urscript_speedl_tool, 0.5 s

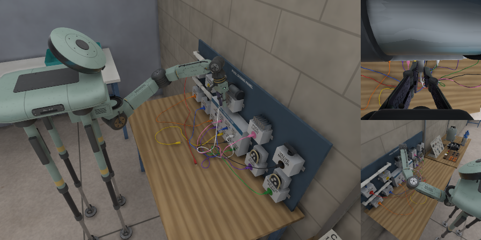R 251 774 1100, 24 97 -7, 35 -16 -92, 12. Base. Camera 1072, 0 63 77, 100 0 0

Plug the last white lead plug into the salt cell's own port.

speedl(in_tool([0.021, 0.000, 0.006, 0.00, 0.00, 0.00]), a=5)
rq_move(255)
set_base([-0.001, 0.000, 0.000])
